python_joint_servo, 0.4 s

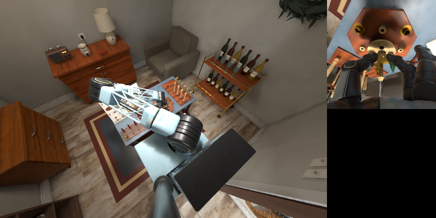R joints -31 84 -46 127 -39 -44 13, 530 -188 118, 25 -24 -94, 69 73 0, 19, tips 0 -20 175, 30 96 176, 0 22 177, -30 94 176. Torso joints 756. Camera -6 166 1150, 40 -28 -87, -57 -82 0
arm.servo_j([-0.538, 1.471, -0.796, 2.224, -0.686, -0.775, 0.232])
arm.gripper.move(0.019)
arm.move_thumb(0.000, -0.020, 0.175)
arm.move_index(0.030, 0.096, 0.176)
arm.move_middle(0.000, 0.022, 0.177)
arm.move_ring(-0.030, 0.094, 0.176)
torso.move(0.756)

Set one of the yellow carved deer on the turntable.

arm.servo_j([-0.543, 1.487, -0.793, 2.223, -0.671, -0.789, 0.215])
arm.gripper.move(0.004)
arm.move_thumb(0.000, 0.004, 0.164)
arm.move_middle(0.000, -0.017, 0.157)
